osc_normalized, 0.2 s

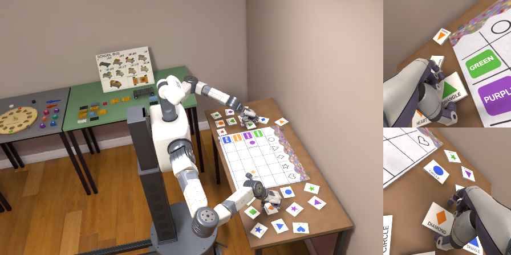R 464 -355 24, -1 0 -100, 100 8 -1, 46, tips 14 5 122, 15 89 123, 6 43 74, -10 40 66, -21 39 60. L 554 305 18, -1 0 -100, -99 -11 1, 34, tips 14 -13 111, 15 -80 112, 6 -43 71, -9 -41 63, -22 -40 57. Base. Camera 47 -1416 1474, 6 78 -63, 98 -16 -11

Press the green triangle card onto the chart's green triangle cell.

[0.000, 0.000, 0.000, 0.000, 0.000, 0.000, 0.04, 0.000, 0.000, 0.000, 0.000, 0.000, 0.000, 0.000, 0.000, 0.000, 0.000, 0.000, 0.000, 0.000, 0.000, 0.000, 0.020, -0.133, 0.090, 0.001, 0.001, -0.026, 0.34, 0.000, 0.000, 0.000, 0.000, 0.000, 0.000, 0.000, 0.000, 0.000, 0.000, 0.000, 0.000, 0.000, 0.000, 0.000, 0.000, 0.000, 0.000]
